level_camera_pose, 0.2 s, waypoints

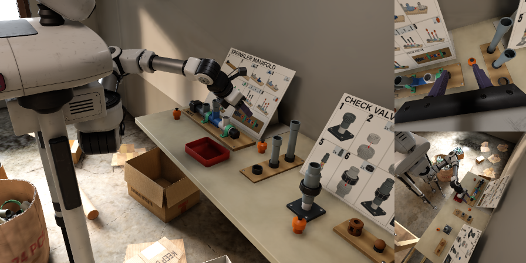R 168 492 1091, 59 73 34, 50 0 -87, 57. Base. Camera 664, 1 47 88, 100 -1 0
R542623523559573534550500413057 B500500500

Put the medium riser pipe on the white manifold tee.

R549625511560573532547500412057
